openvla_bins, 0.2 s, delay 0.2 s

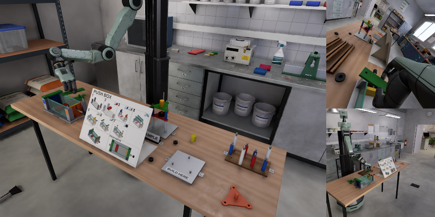R -579 -101 1310, 1 88 48, 65 36 -67, 15, tips 22 33 129, 23 79 130, 8 54 75, -13 52 67. Base. Camera 734, 2 -87 -49

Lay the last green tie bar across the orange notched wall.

133 143 119 127 108 117 0 128 128 128 128 128 128 128 128 128 128 128 128 128 128 128
